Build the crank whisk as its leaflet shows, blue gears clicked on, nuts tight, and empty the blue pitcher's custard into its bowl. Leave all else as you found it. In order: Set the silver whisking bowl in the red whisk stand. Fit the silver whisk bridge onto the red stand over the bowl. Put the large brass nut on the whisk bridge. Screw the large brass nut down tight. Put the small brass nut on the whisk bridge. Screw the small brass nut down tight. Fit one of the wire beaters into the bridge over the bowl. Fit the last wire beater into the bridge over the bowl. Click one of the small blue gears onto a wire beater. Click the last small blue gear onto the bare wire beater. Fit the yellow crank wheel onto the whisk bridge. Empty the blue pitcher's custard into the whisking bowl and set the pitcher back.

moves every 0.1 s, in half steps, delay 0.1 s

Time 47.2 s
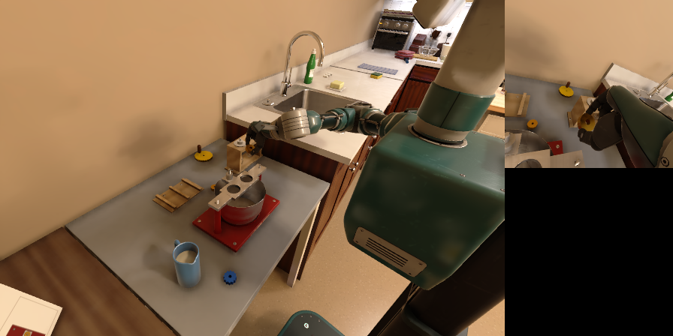C535 R511607428470594518458470586016t515526624i516568625m506544563r490542556l478542551e602581446

R459496403498482489500e406508480
R456508403494482481500e401506474
R456512403492482478500e402506466
R457512402490482477500e405506461
R457510402490480477500e407488456
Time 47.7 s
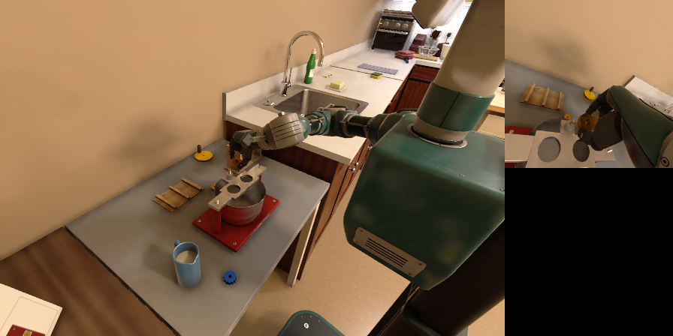C535 R500606403478597511442477578016t515526624i516568625m506544563r490543555l478542551e576583440

R459510403490480477500e413458464
R460510408492482478500e420434469
R468514427493486482500e438440471
R480520456494492490500e467460483
R493520480e488476495
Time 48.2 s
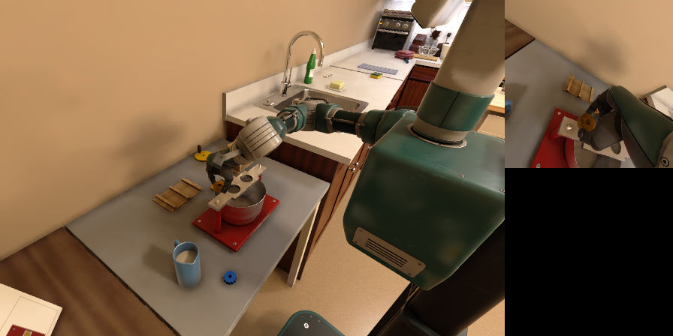C535 R490610378497600502427497568016t515526624i516568625m506544563r490543555l478542551e553573430

R499510493
R502500499500500500500
hold
hold
R500502497
